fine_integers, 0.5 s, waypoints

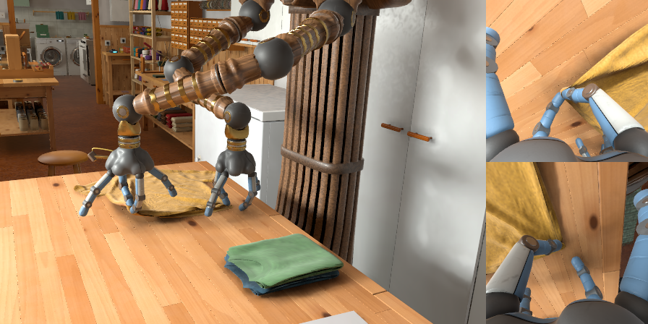R 473 267 875, 0 0 -100, -42 91 -1, 35, tips 0 -28 178, 140 0 161, 0 27 179, -140 0 161. L 795 221 908, 0 0 -100, 10 -99 0, 0, tips 0 0 172, 140 0 160, 2 -17 176, -138 0 161. Base. Camera 1242 1494 1440, -52 -80 -28, -84 54 3
47310,26696,87480,-6807,30658,-78,3515,0,-2762,17826,13985,-20,16058,7,2713,17915,-14003,27,16074,79518,22146,90787,-31343,-1644,-27,0,0,-29,17178,14025,-18,16043,175,-1728,17556,-13829,-31,16146,0,0,0

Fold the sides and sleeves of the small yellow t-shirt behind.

46488,27612,87319,-6825,30668,-15,3523,0,-2743,17838,13960,-21,16075,2,2686,17937,-13996,28,16083,80007,22729,90188,-31338,-1656,-43,0,0,-993,16439,13934,-19,16061,21,-630,16971,-13993,-33,16004,-7,-8,2
